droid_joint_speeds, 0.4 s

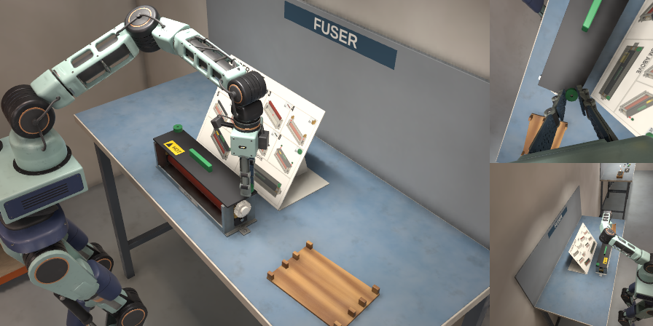R joints 3 65 -78 87 64 81 144, 418 -388 128, -1 1 -100, 76 65 0, 26. Torso joints 389. Base. Camera -201 -1255 1013, 46 65 -61, 81 -59 -2

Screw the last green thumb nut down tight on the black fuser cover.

[0.00, 0.01, -0.01, -0.01, 0.01, 0.02, 0.17, 0.87, 0.000, 0.000, 0.000, 0.000]
